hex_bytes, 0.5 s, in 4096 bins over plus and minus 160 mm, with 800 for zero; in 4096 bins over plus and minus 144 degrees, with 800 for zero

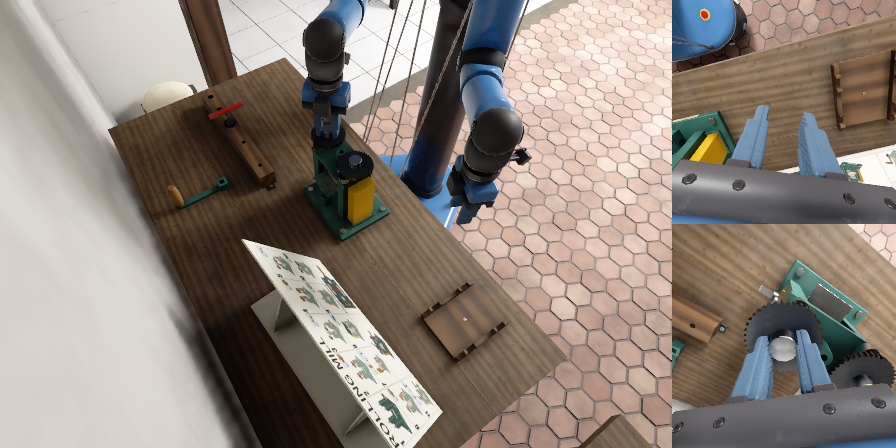R -29 671 674, 0 100 -1, 97 0 -23, 27. L 246 690 461, 0 100 0, 15 0 -99, 33. Base. Camera 880, -1 85 53, 100 1 0

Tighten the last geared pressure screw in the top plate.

7FB7FD8037FE803B7AFFA800800800800800800A87800800800
